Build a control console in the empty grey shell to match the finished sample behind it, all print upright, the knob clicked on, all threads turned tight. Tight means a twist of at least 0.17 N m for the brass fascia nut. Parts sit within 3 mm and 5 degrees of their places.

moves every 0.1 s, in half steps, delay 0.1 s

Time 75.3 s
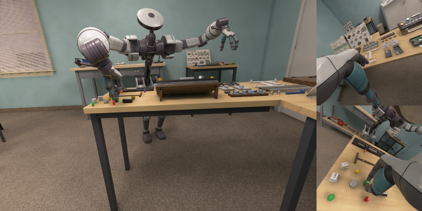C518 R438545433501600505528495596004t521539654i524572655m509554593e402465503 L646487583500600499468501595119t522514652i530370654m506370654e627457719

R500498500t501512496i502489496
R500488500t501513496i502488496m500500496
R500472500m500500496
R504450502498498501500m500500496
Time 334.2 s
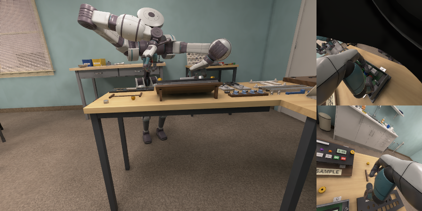C518 R484520483500600500448500415012t524535633i526581636m509554593e390432511 L561543502495599514589511455006t524461634i527424635m509444579e624487580

L502410499m500500508e503458498
L501390502500498500500m500500507e504444500
L503378505499496498500i499500500m500501506e506444501
L519384519499494498500e517450523
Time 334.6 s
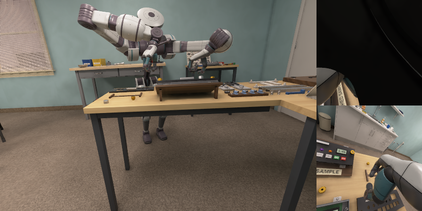C518 R484520483500600500448500415012t524535633i526581636m509554593e390432511 L561524502495599514589510456005t525460634i527425635m509445589e625479580

L542400537499490498500t500499500e530456545
L565424558499488498500e544468569
L580454575499488498500e551484588
L589472581499488498500e553492606
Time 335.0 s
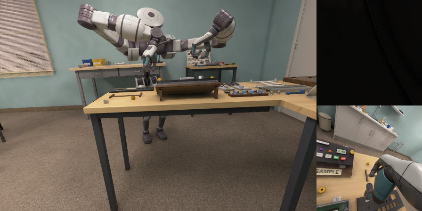C518 R484520483500600500448500415012t524535633i526581636m509554593e390432511 L569502509497599512592508462004t525460634i526425635m509446593e631469590

L591482585496486498500e549496611
L591484585496486498500e543494617
L591484585498486497500
L591484585498484497500
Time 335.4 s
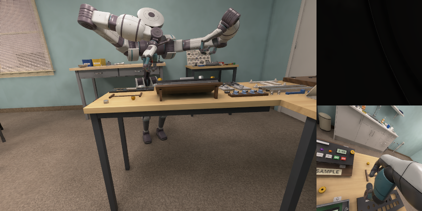C518 R484520483500600500448500415012t524535633i526581636m509554593e390432511 L589497527497600508596505471004t525459634i526425635m509446593e642468614

L591486585499484498500
L593484584499486498500e515498611
L591484585496486498500
L589484586496486498500
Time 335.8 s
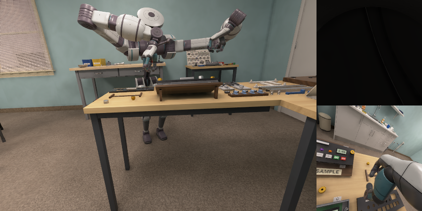C518 R484520483500600500448500415012t524535633i526581636m509554593e390432511 L606494543498600506598503482004t525459634i526425635m509446593e647468639

L590484583498486497500
L591484580498488497500
L589484581498490497500
L580486575499492498500
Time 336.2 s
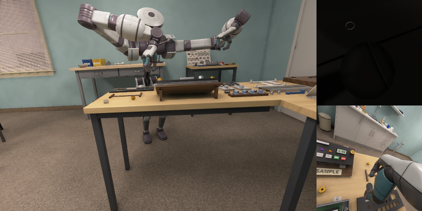C518 R484520483500600500448500415012t524535633i526581636m509554593e390432511 L629490564499600501600501493004t525459634i526425635m509446593e647469661

L568488563499492498500
L552492545
L535494530502498499500
L520496516502498499500
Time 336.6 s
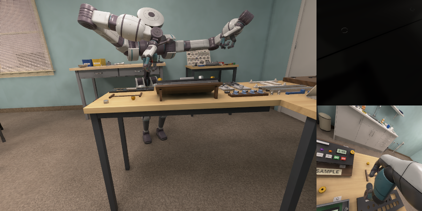C518 R484520484500600500448500415012t524535633i526581636m509554593e390432511 L644487578500600500600500499004t525459634i526425635m509446593e646470673

hold
L502500499
hold
hold
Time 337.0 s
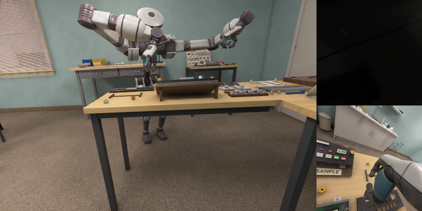C518 R484520483500600500448500415012t524535633i526581636m509554593e390432511 L646487580500600500600500499004t525459634i526425635m509446593e645470674

hold
hold
Rt501497505i499505506m500500505
Rt501484516i500520517m499502525
Rt500467520i501538518m498527550
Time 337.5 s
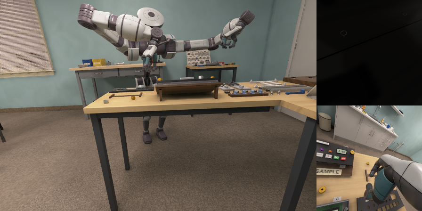C518 R484520483500600500448500415013t524535634i526582637m509554594e390432511 L646487580500600500600500499004t525459634i526425635m509446593e645470674

Rt500461514i504540510m500566554
Rt498469504i506523502m501564535
Rt497483499i507507500m503547512
Rt497491498i505505499m501522500
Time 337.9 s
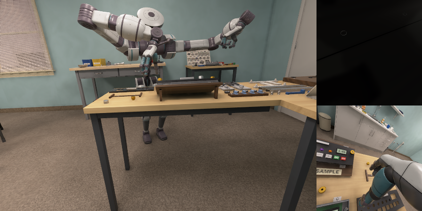C518 R484520483500600500448500415108t523492653i530625654m508615655e390432511 L646487580500600500600500499004t525459634i526425635m509446593e645470674

hold
Rm500505499
R500498500t500503501i500496501m500498500
R496492500t500507501i500492501m500494500
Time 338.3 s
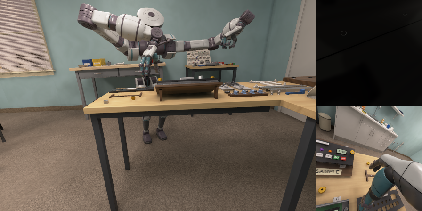C518 R484520483500600500448500415119t521486652i534630654m509630654e390432511 L646487580500600500600500499004t525459634i526425635m509446593e645470674

R488488503500504500500t500510501i500489501m500490500
R475494509500522500500t500510501i500489500m500489500
R464506511500544500500t500510500i500490500m500489500
R461514510502564499500t500511500i500490500m500489500e518510491
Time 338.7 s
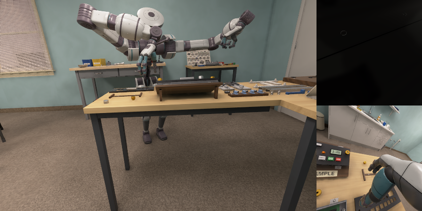C518 R480519485501600500438500421099t521497653i533616655m509618654e388431511 L646487580500600500600500499004t525459634i526425635m509446593e645470674

R463518509503576501500t500511500i500489500m500489500e523510488
R466518510502580503500t500510500i500489500m500489500e526512486
R469516510502580503500t500510500i500489500m500489500e520514487
R469516510504580502500t500510500i500489500m500489500e512518490
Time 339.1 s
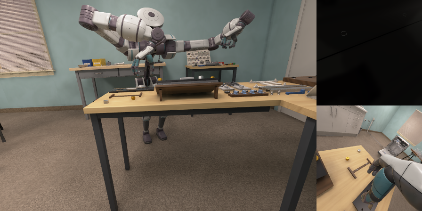C518 R473522487501600500406501466073t521510653i533603655m509605654e392434509 L647487580500600500600500499004t525459634i526425635m509446593e645470674

R469516507504580502500t500509500i500489500m500489500e502522492
R469516507502580503500t500509500i500489500m500489500e494522494
R469516507502582503500t500509500i500489500m500489500e485522498
R469516507503582501500t500510500i500494500m500489500e473522503
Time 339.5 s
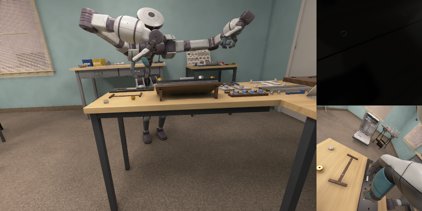C518 R466525489500600501403500526048t521522653i533589655m509591654e392438508 L646487580500600500600500499004t525459634i526425635m509446593e645470674

R469516507503580501500t500510500i500494500m500495500e464522506
R469516507503580501500t500505500i500499500m500499500e459520509
R468516509503580501500t501502499i500495499m500498499e450518515
R466518510504582502500t500501500i500498500m500498500e437524521
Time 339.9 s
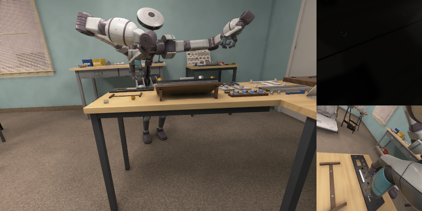C518 R460528491500600501430499571032t521531654i533583655m509584655e385442509 L646487580500600500600500499004t525459634i526425635m509446593e645470674

R464520511503580501500t500504500i500499500e432522526
R461526510503576501500t500503500i500499500
R461530510503568501500t500501500i500501500e424538533
R475528506502542499500t500501500e445544525 Le501498502
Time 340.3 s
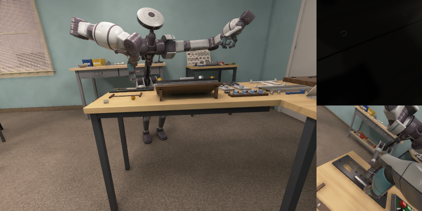C518 R451534494499600503488497599027t521534653i533581655m509582654e371446514 L646487580500600500600500499004t525459634i526425635m509446593e645470674

R489520502i500501500e475532509 L500500500
Re494514501
Le499496503
Re502500499
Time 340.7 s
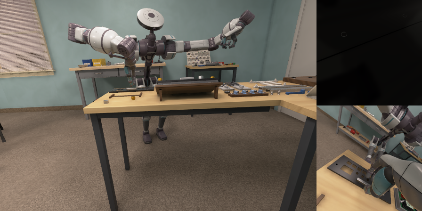C518 R449537494500600503500497600027t522535653i534581655m509582654e363453517 L646487580500600500600500499004t525459634i526425635m509446593e646471674

R500500500
hold
hold
hold
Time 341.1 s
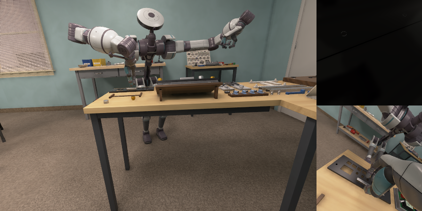C518 R449537494500600503500497600027t522535653i534581655m509582654e363453517 L646487580500600500600500499004t525459634i526425635m509446593e645470674

R498504501
R497506502500502500500
R495508503
R495510503
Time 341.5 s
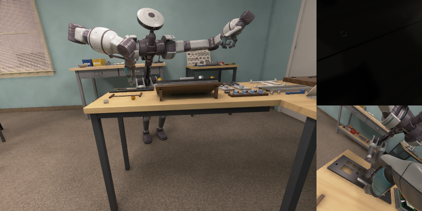C518 R449538494500600503500497600027t522535653i534581655m509582654e363453518 L646487580500600500600500499004t525459634i526425635m509446593e645470674

R495510503
R495508503500502500500
R497508502
R497510502
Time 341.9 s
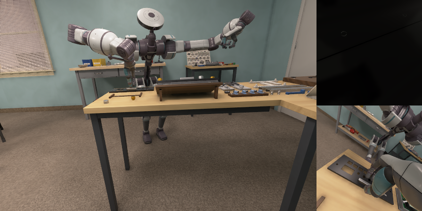C518 R448540495500600503501497600027t522535653i534581655m509582654e362454518 L646487580500600500600500499004t525459634i526425635m509446593e645470674

R497512502
R498510501500502500500
R498510501
R498512501
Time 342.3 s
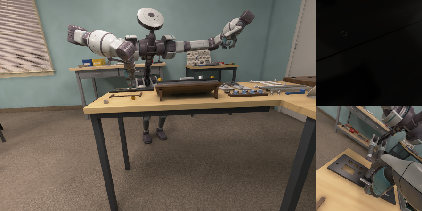C518 R447542495500600503502497600027t522535653i534581655m509582654e361455518 L646487580500600500600500499004t525459634i526425635m509446593e645470674

R500512500
R500512500
R500510500
R500510500
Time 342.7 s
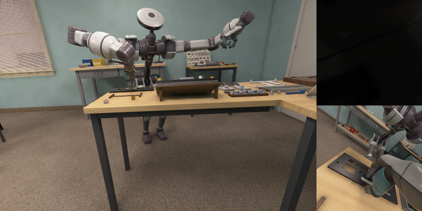C518 R447545496500600503502497600027t522535653i534581655m509582654e361457518 L646487580500600500600500499004t525459634i526425635m509446593e645470674

R500510500
R500500500
Rm501500500
hold
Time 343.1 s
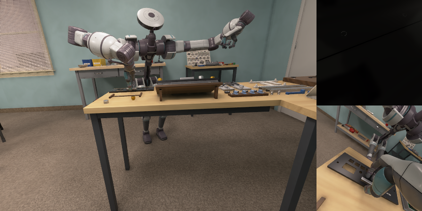C518 R447545496500600504502496600026t522535653i533581654m509581654e362457518 L646487580500600500600500499004t525459634i526425635m509446593e645470674

hold
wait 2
Rt500504500i500497500m499497500
Rt500505500i500495500m499495500
Rt500505500
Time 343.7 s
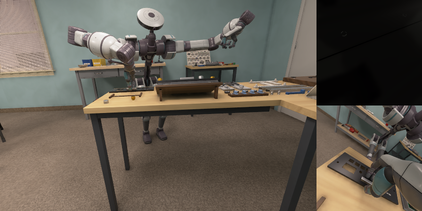C518 R447545496500600503502497600025t522535653i533581655m509581654e361457518 L646487580500600500600500499004t525459634i526425635m509446593e645470674

Rt500505500i500501500m500495500
Rt500504500m500496500
Rt500504500m500495500
Rt500499500m500495500
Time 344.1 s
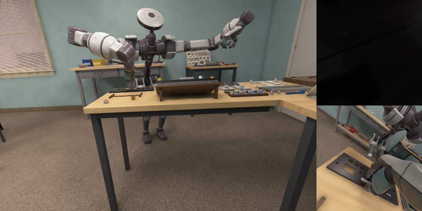C518 R447545496500600503502497600015t522541653i533579655m509575654e361457518 L646487580500600500600500499004t525459634i526425635m509446593e645470674

R500500500m500495500
Rt500507498i500497499m500498499
Rt501519494i499492498m500495497
Rt503530489i498487496m499491494
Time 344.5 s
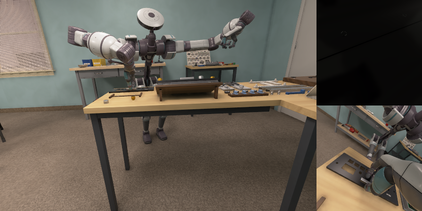C518 R447545496500600503502497600014t522540653i534580654m509571655e361457518 L646487580500600500600500499004t525459634i526425635m509446593e645470674

Rt503528489i498488496m499487493
Rt502525490m499485493
hold
Rt502524490
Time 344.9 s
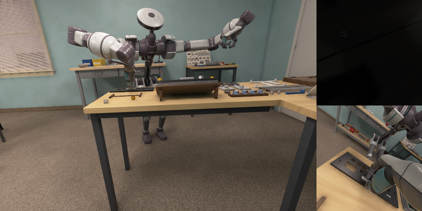C518 R447545496500600503502497600006t522547652i533574653m510573654e361457518 L646487580500600500600500499004t525459634i526425635m509446593e645470674

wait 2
R500488500
R500472500
R500450500
R503432501
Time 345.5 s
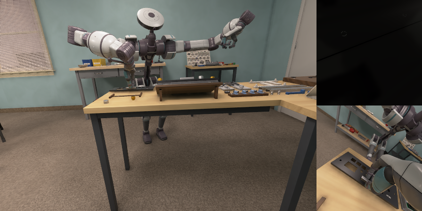C518 R447542495500600503502497600006t523547652i533574653m510572654e361456518 L646487580500600500600500499004t525459634i526425635m509446593e645470674

R521420499e510464501
R544422498503500501500
R574448498
R596478499
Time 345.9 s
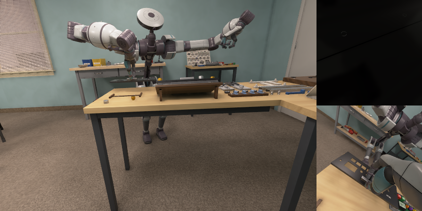C518 R452526495500600503502497600006t523547652i533574653m510572654e363450518 L646487580500600500600500499004t525459634i526425635m509446593e645470674

R605496498e587484457
R605500498502500499500e589486461
R603500499t501523491e586494465
R603500499e589498468
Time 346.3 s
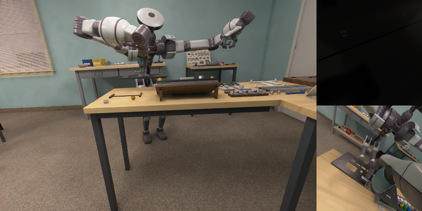C518 R473523495499600505502495600006t523547652i533574653m510572654e381446509 L646487580500600500600500499004t525459634i526425635m509446593e645470674

R605500498502502499500e591500471
R607500497e593502475
R607500497e593502479
R605500498e595504483
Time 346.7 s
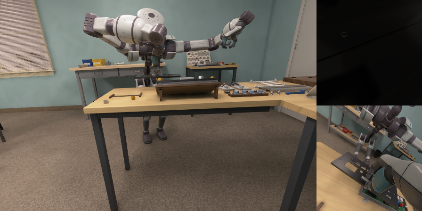C518 R496523494499600506503494600006t523547652i533574653m510572654e402446503 L646487580500600500600500499004t525459634i526425635m509446593e646470674

R603500499e596504487
R603502499501500497500e598508490
R603512499e597516493
R595520497
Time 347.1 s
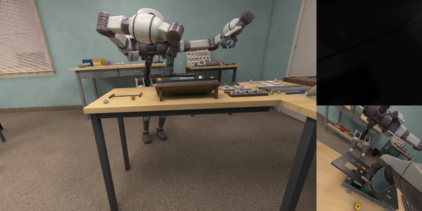C518 R516523494499600506503494600006t523547652i533574653m510572654e424447500 L646487580500600500600500499004t525459634i526425635m509446593e646470674

R567532498
R532546499
R511536498
R501520497
